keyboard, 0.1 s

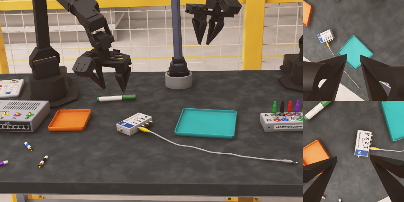R -131 451 1160, 13 97 18, 87 -3 -50, 66. L 143 351 1252, -19 98 -7, 88 20 44, 26. Camera 1389, -2 39 92, 100 4 0

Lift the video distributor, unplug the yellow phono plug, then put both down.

R> d6 f17 s3 i1 e4 L> f3 w3 q3 j2
